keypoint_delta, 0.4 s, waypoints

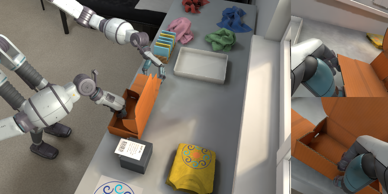R -134 1047 817, 4 99 16, 95 1 -30, 0, tips 22 46 152, 30 64 154, 7 64 153. L 33 1059 1039, -19 66 -73, -97 0 25, 41, tips 21 -27 153, 30 -89 155, 6 -89 154. Base. Camera 1830, 0 75 66, 100 0 0

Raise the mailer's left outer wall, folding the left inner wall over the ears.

R506516526488503466497502463t501519493i499489495m500493497 L516486489476492499522491487t500511500i500484499m500490500 B500500500
